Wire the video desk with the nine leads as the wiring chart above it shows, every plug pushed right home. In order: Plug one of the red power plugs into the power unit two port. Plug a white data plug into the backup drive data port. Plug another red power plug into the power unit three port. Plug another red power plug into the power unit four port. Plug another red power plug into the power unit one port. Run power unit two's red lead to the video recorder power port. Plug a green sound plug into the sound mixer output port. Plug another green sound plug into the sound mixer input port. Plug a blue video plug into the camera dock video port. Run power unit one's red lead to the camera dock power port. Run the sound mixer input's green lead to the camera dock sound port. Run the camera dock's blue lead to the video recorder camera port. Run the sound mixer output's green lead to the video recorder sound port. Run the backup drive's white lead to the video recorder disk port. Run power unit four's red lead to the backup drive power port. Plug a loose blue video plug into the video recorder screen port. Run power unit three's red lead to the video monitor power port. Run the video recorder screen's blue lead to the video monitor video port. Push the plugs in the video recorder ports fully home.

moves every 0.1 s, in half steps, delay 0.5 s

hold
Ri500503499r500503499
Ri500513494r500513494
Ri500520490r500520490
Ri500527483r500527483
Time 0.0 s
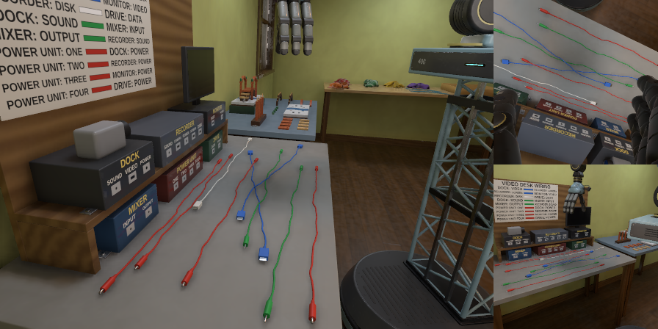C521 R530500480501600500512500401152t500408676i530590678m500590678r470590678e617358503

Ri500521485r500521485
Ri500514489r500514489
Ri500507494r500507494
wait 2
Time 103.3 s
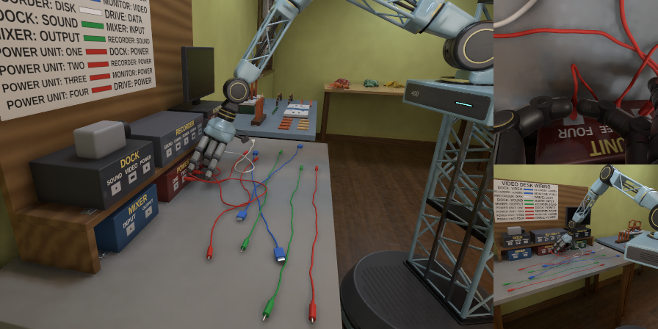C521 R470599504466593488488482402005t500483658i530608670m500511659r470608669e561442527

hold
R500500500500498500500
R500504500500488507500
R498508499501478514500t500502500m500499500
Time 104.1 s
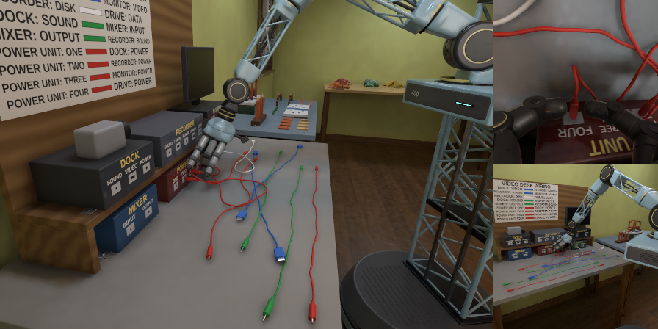C521 R469599504464592487491483402020t500477657i530625657m500520660r470625657e561442529

R498500499t500503500m500500501
Rt500505497i500497503m500490494r500498501
R497500501t500511492i500493506m500479486r500495504
Rt500516489i500493506m500471479r500493506
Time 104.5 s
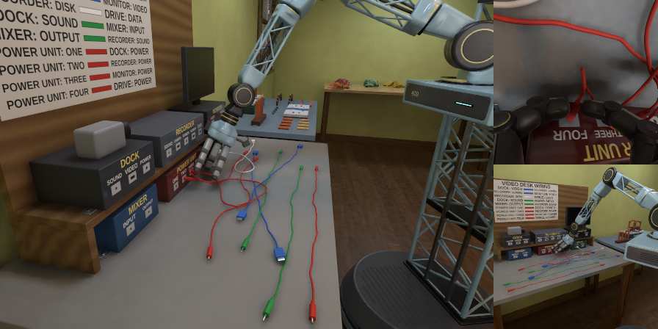C521 R469601504458589481511484402011t500481657i530625657m500516660r470625657e562445536

R496500500i500492506m500474482r500492506
Rt500517490i500492506m500473482r500492506
Ri500492506r500492506
Ri500492505r500492505
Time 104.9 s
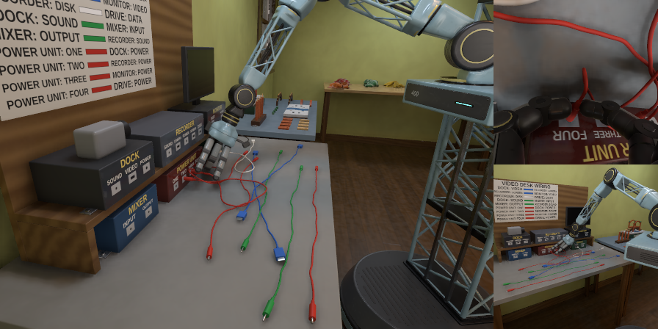C521 R469601504457588481511484402006t500483657i530622659m500513659r470622659e562446537

Ri500492505m500472481r500492505
Rt500517490i500492505r500492505
Ri500492505m500472482r500492505
Rr500493504
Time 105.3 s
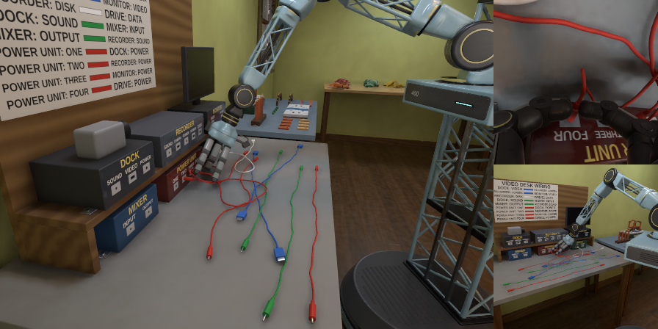C521 R469601504457588481511484402005t500484656i530612667m500512658r470613666e562446537

hold
R497500498500506500500
R496500495500514500500
R495500493500518500500t500518490i500499500m500472481r500498501
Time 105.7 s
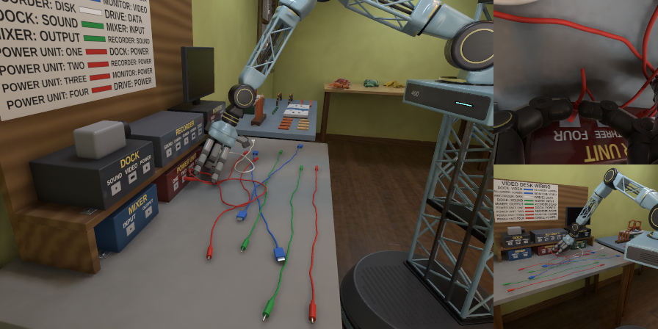C521 R469601504457588481511484402005t500484656i530603673m500512658r470603673e562446537

R492498493500516500500
R490498497
R485498498502504501500i500497501
R481498501
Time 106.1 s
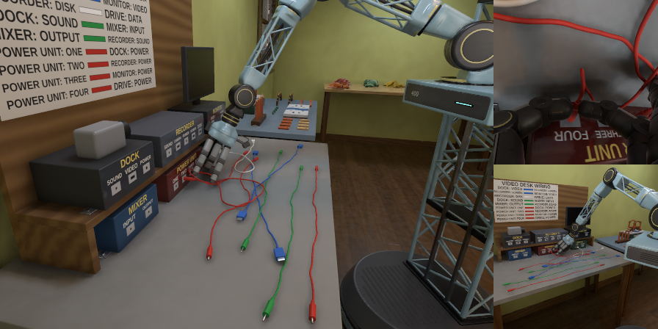C521 R469601504456588482506483402005t500484656i530600675m500512659r470599675e562445534

R478498501
R478498501i500498501
hold
hold
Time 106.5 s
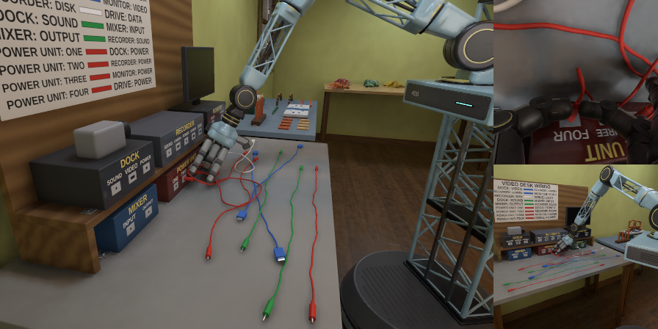C521 R468601504455588485499483401005t500484656i530599675m500512659r470598676e561443528

R493498500t500517490m500472482r500499500
R497500501t500510494i500509495m500482489r500508495
R498500499t500500499i500520488m500498498r500517490
Rt500494501i500522486m500507501r500520487
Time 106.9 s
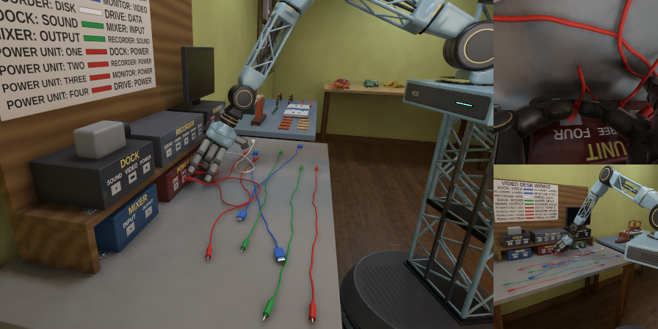C521 R467601504455588486499484401005t500484656i530596676m500512658r470598675e560443527

Rt500494501i500518487m500508501r500517488
Rt500494502i500517486m500508502r500513490
Rt500497501i500510492m500503501
Ri500503497r500503497
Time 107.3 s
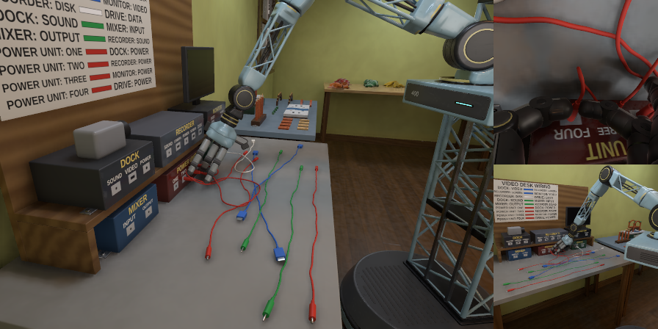C521 R467601504455588486499484401005t500484656i530600674m500513659r470602673e560443526

Ri500498502r500502498
Rt500501500
Rt500501500
hold
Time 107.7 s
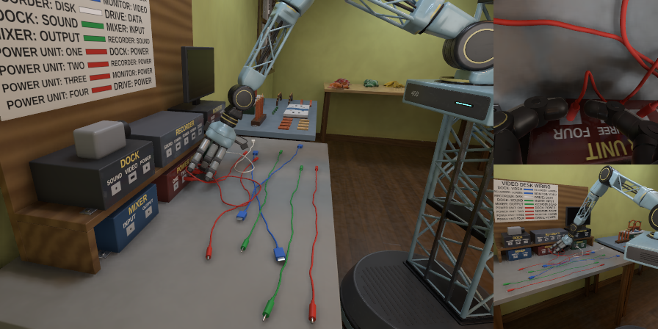C521 R467601504455588486499484401020t500478658i530625656m500521660r470623658e560443526

R502496501
R508484507
R517466510500498500500t500499500
R532444504500494500500
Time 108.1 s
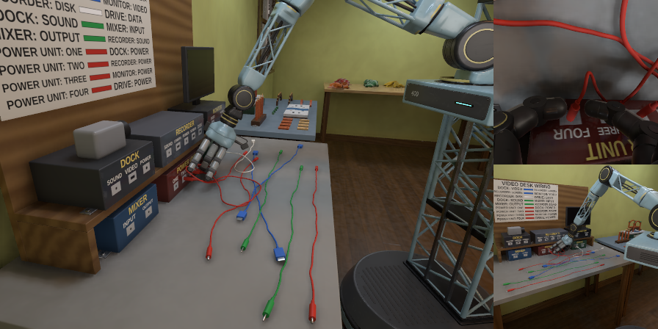C521 R467601504455588486498484401020t500478658i530625656m500521660r470623659e560443526

R543434490501490498500
R548452452501488498500
R549478415501488498500
R545500392501488498500
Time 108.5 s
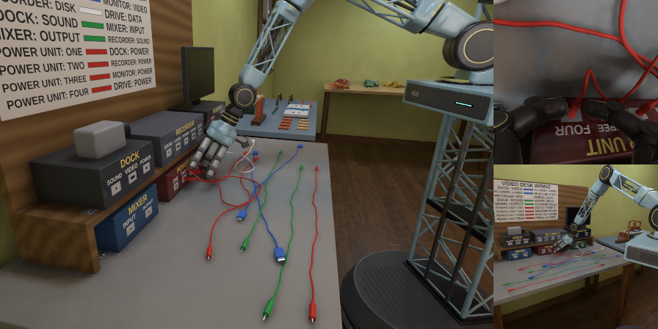C521 R468598504455588486499484401020t500478658i530625657m500521660r470623659e562440527

R542506390501486498500
R538510393500486500500
R538512393500484500500
R539512391501482498500
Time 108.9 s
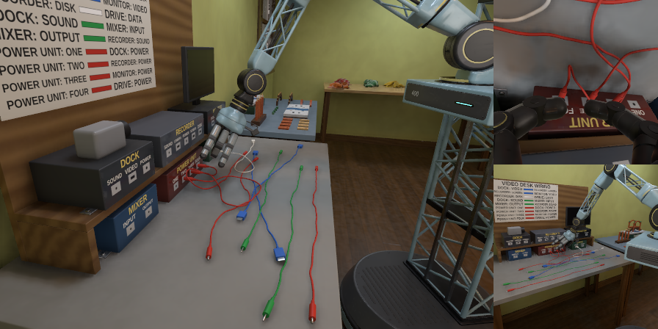C521 R478588495456588483507485401020t500477658i530625657m500521660r470623658e568429524

R543512393501480498500
R543510393501478498500
R543510393501474498500
R542508395501470498500
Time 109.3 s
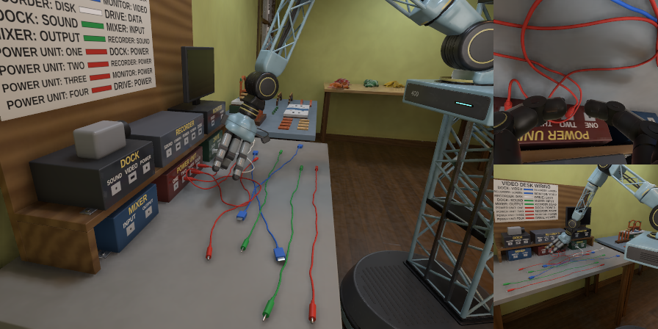C521 R486590472458588479517485403020t500477658i530625657m500521660r470623658e566426507

R545506397501468498500
R545502397503466499500
R546502395503466499500
R545500397503464499500
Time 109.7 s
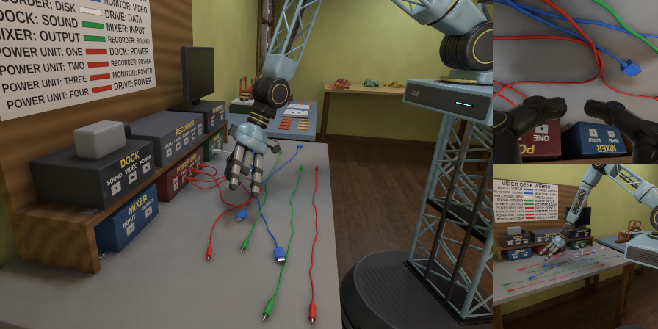C521 R495592450463589474532486406020t500477658i530625657m500521660r470623658e566427494

R545498397500464500500
R545496397500464500500
R546496395501466498500
R544492394503466499500e493518473
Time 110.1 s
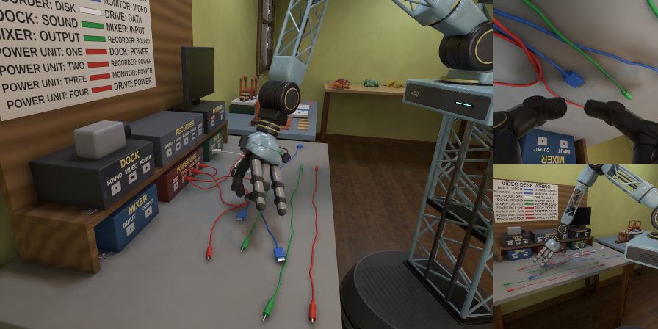C521 R505593427471590467554487417020t500477658i530625657m500521660r470623658e565428486

R543490396502468501500
R544490394500470500500
R543490396500470500500
R542492395500472500500
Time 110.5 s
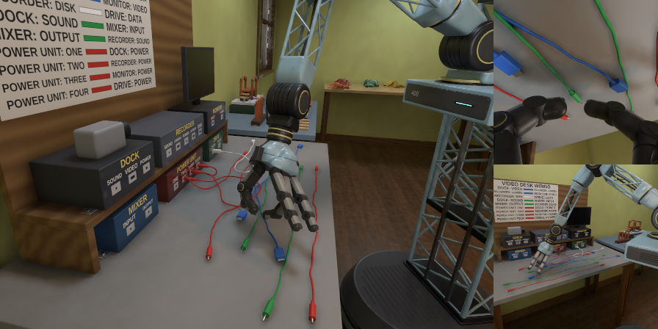C521 R514593405481591462574488434020t500477658i530625657m500521660r470623658e563432481

R543498393502472501500
R542506395502470501500
R538520404500470500500
R526538434500478500500
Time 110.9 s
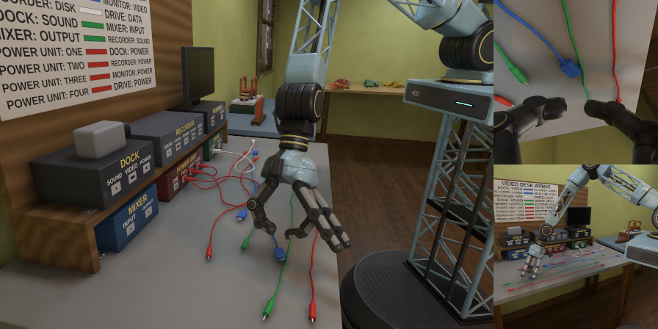C521 R523591383489591460587489452020t500477658i530625657m500521660r470623658e562436474

R514546464500486500500
R505530487499492502500
R501510498
hold
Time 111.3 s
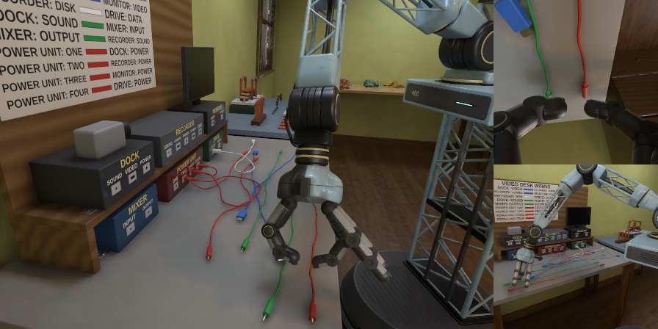C521 R531591363497592460595490470020t500477658i530625657m500521660r470623658e561442466

hold
R496518502
R498534503
R499540502
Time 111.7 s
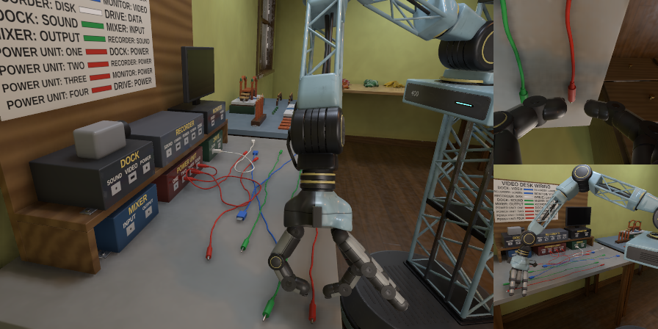C521 R534599356500592460597491479020t500477658i530625657m500521660r470623658e558453461

R500530500
R501520503
R499512502t500502501m500498500r500502498
R501512503t500504502m500495500
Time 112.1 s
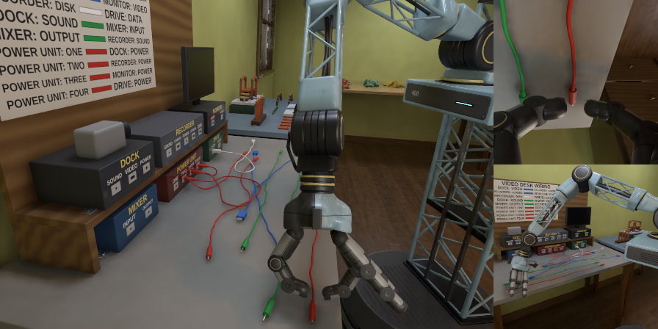C521 R534601356500592460597491479020t500477658i530625657m500521660r470623658e557454461

R501512503t500503502m500495500
R503512502t500502502m500495500r500502498
Rt500502502m500495500
Rm500495500
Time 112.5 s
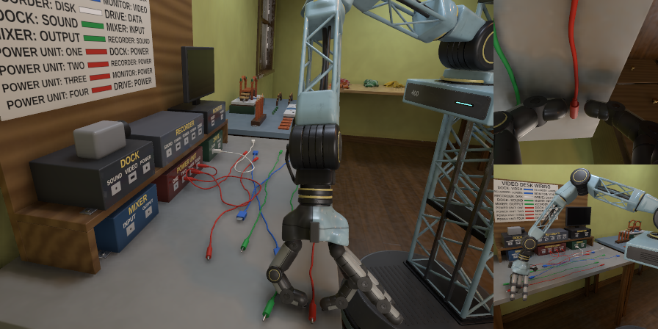C521 R533606356500592460597491479019t500478656i530625657m500520660r470623659e556458459

Rt500502502m500495500
Rt500502502m500498500
Rt500501500i500499501m500495497r500502498
Ri500497502r500501499
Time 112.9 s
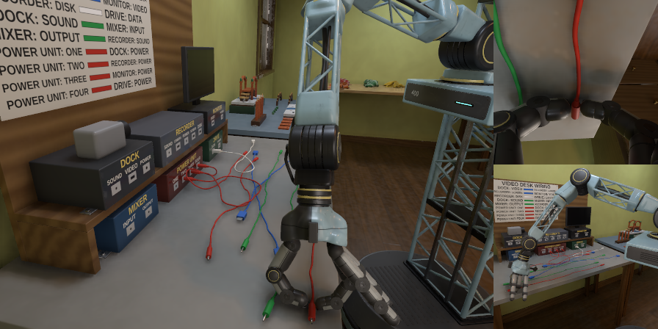C521 R533606356499592460597492479010t500481656i530625657m500515660r470622659e557458459

Rt500502500i500497503m500494497r500500499
Ri500496503m500495498
Ri500495504m500494498r500501499
Rt500503500i500497502m500494497r500502498
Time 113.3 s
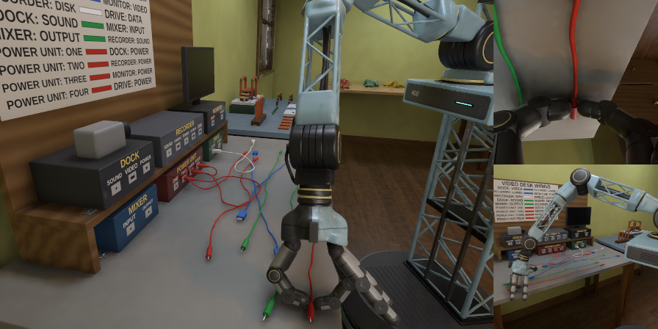C521 R533606356499592460597492479006t500483656i530625657m500512660r470622660e557458459

hold
Rt500504500i500505496m500492496r500502498
hold
Rt500505499i500504497m500491495r500503497
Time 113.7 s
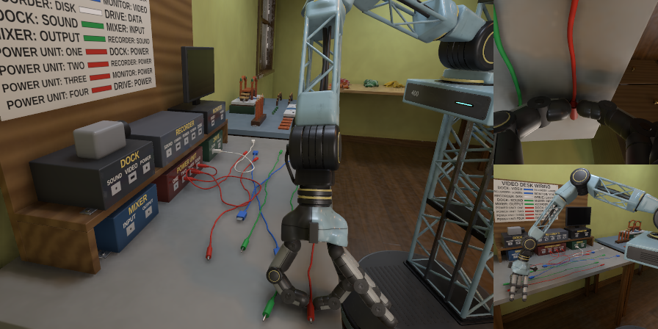C521 R533606356499592460597492479005t500482656i530617663m500511660r470617664e557458459

hold
R504504500t500506498i500501499m500489494r500504497
R504496500
R503484502t500507498m500488493r500504497
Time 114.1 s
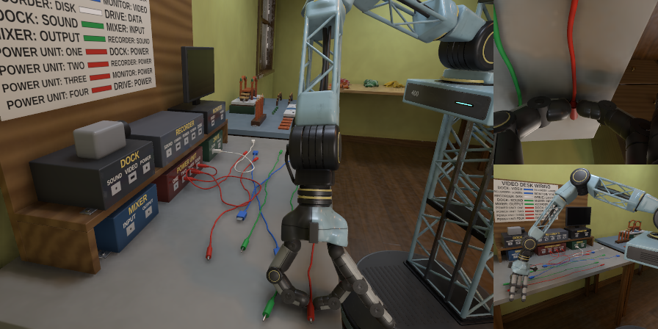C521 R533606356499592460597492479005t500482656i530616665m500511660r470614666e557458459

R501470503t500508497i500498502m500487493
R499456502t500509496i500495503m500486492r500499501
R500452500i500493505m500485491r500496503
R501466498i500492505r500494504
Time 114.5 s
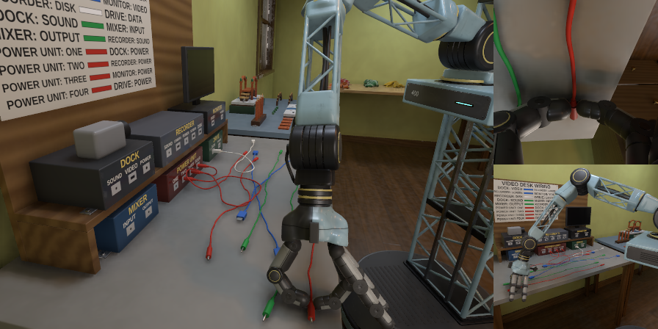C521 R534606356500592460597491479005t500482656i530617664m500511660r470614666e557458459

Ri500492505r500494504
R500500500i500492505r500494504
Ri500492505r500493504
hold
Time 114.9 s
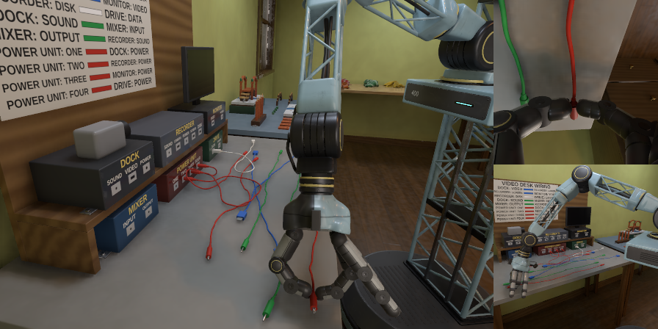C521 R534598356500592460597491479004t500483657i530612667m500511661r470615665e558452462

R499494502501502498500r500495503
R501478505503506499500r500495503
R508466518507510500500
R520470546513518498500
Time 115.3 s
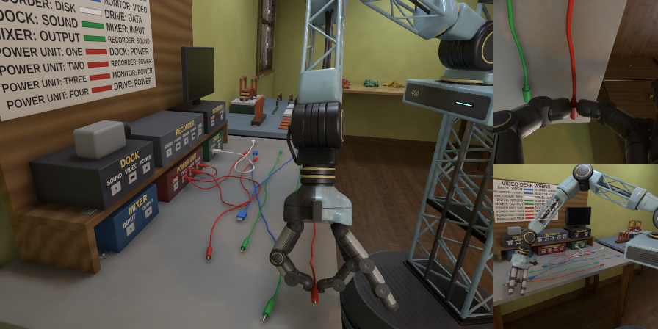C521 R534596356500592460597491479004t500483657i530604672m500511661r470608670e558451462

R526486575514526496500t500510495m500482490r500499500
R527502594514528496500t500512493m500480487
R522510602511528497500t500514492m500477485r500499500
R514512605510526499500t500515491m500476483r500498501
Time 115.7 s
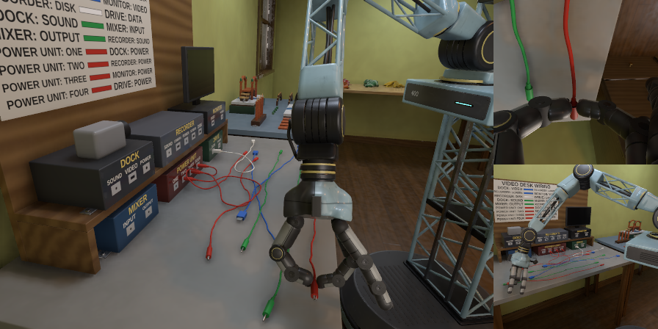C521 R534592358499593462596491475004t500483657i530600675m500511661r470601674e560446462

R507508605508526498500t500516490i500501499m500474482
R500502606506526497500r500499500
R491498608505528499500t500517490m500473481
R488492606505528499500i500499500m500473480r500501499
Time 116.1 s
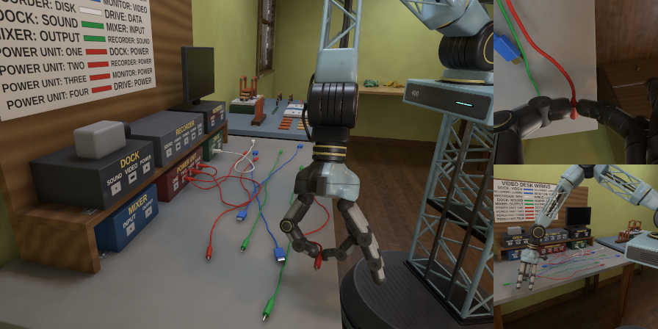C521 R539592377494595471589492456004t500483657i530600675m500510661r470599675e569432459

R483488603505528499500t500517489m500472479
R475486603505528499500t500518488i500498501m500471478
R471486603504528500500
R466484600503528502500i500498501m500470477r500499501
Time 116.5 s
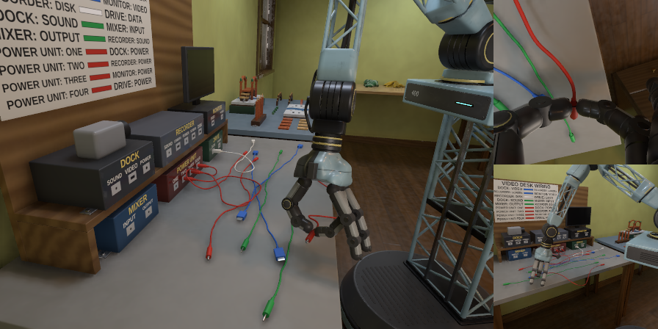C521 R539592399490597476578493438004t500483658i530600674m500511661r470597675e574423462

R461484597502530501500
R453484595502532501500t500519487i500498501m500469476r500497501
R446488591503532502500
R436492583503534502500
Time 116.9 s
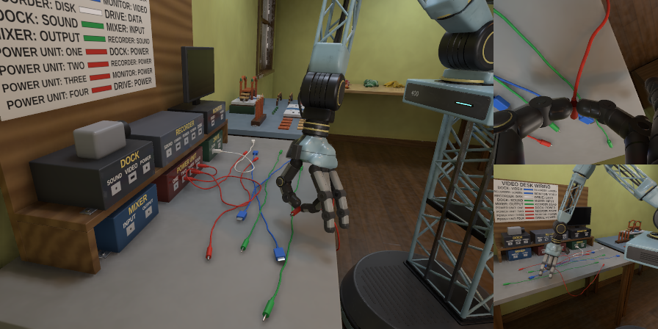C521 R536590419487597481566494425004t500484658i530599675m500511662r470598675e576418468

R427498571502536504500i500498501
R415508560501536505500
R409516542500534507500
R404524528502534508500
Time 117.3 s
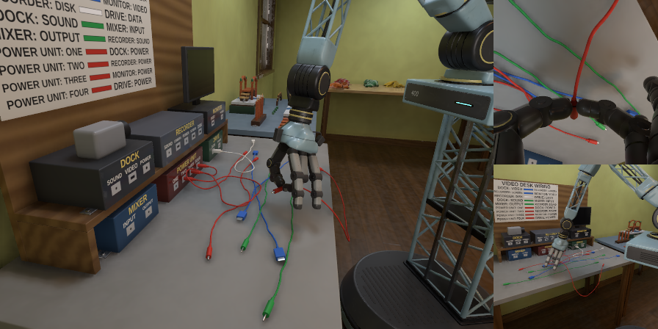C521 R525586442481597486545496411004t500484658i530597676m500511662r470595676e577413478

R401530517502534508500
R399532504503530511500
R398534497502528513500
R401532496504526514500
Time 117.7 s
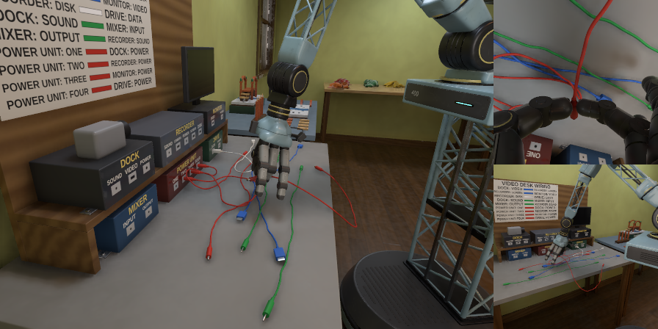C521 R508588455475597492520497402004t500484658i530595676m500511662r470595676e574418480

R406528499505522512500e481564432
R420518503502512508500e482552462
R441510506501506505500e484536488
R470504504r500499501e492518498
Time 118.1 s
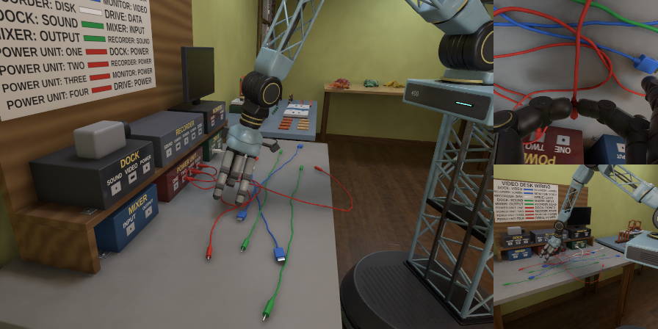C521 R489593458470595499500499400004t500484658i530595677m500511662r470595676e568426473

Rt500517489i500499500m500472479e499506495
Rt500516490m500474482r500498501
R500498500t500512492i500497501m500479486r500496501
Rt500509495m500484490r500497501
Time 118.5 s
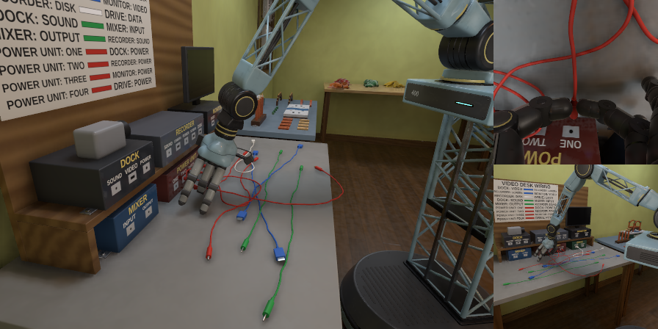C521 R470599459465593505486500401004t500484658i530595677m500511662r470595676e562441464

R500500500499500502500i500499500r500499500
R498498499i500501500r500502500
R486498504
R473498507500498500500
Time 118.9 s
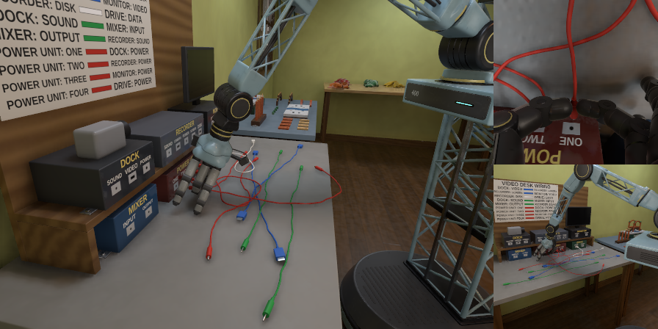C521 R469599459464593506486501401004t500484658i530593677m500511662r470593677e562441463

R467500509
R472500509
R479500504499500502500t500510494i500501499r500501499
R485500503
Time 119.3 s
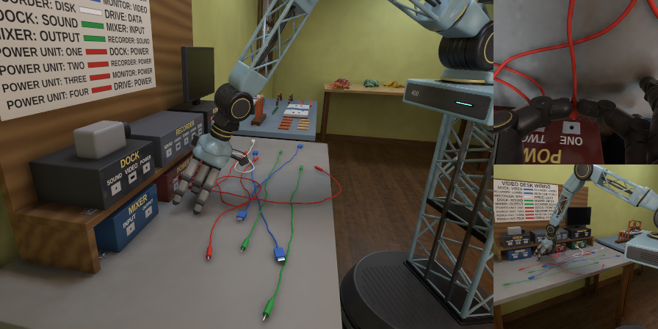C521 R467599459463593505486500401004t500483658i530593677m500511662r470593677e562442464

R487498502
R489498503t500511494m500482489
R488496500t500512492m500479486
R487496499t500514491m500476484
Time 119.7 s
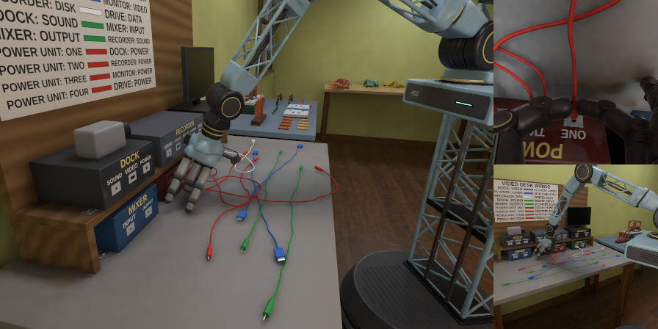C521 R462599460463593505487500401004t500483658i530593677m500511662r470594677e560444467

Rt500516489m500474481
R491496500t500518488m500471479
Rt500520487m500469476
hold
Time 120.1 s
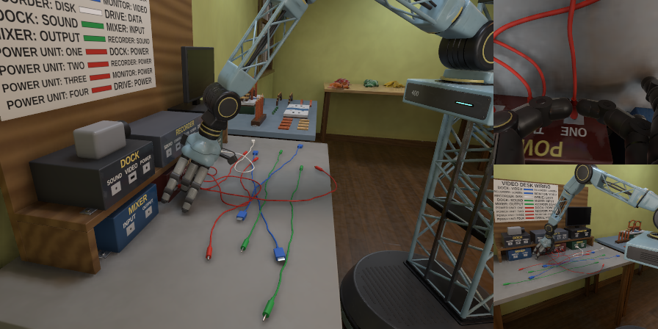C521 R460599461463593505487500401004t500483658i530594676m500511662r470594676e559445468

Rt500516490m500474482
R496498500t500506496m500489494
R498498499t500499500m500499500
Rm500501500
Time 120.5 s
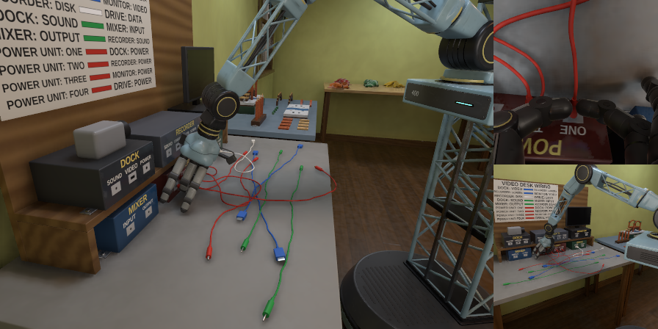C521 R459599460463593505487500401004t500484658i530594676m500510662r470594676e559446468

Rt500499500
R499500502t500499500m500502500
Rt500497500m500503500
Rt500494500i500511494m500508499r500511494
Ri500517491r500517491
Rt500498500i500517490m500505499r500517490
